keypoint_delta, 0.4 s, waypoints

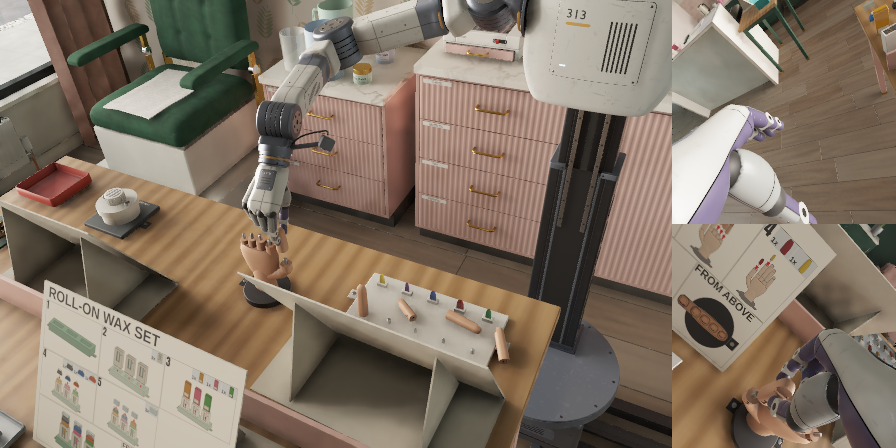R -170 731 891, 1 100 1, -35 1 -94, 7, tips 15 31 124, 16 61 126, 7 45 63, -10 43 56, -22 42 50. L 506 482 655, 0 100 0, 17 0 99, 96, tips 15 12 123, 21 -106 124, 4 -106 125, -13 -107 122, -28 -104 102. Base. Camera 913, -5 62 78, 100 8 0

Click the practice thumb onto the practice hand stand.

R501507498496500492501499506t502518494i502482494m500499500r500499500l500500500 L500500499500501500498501500 B500501500
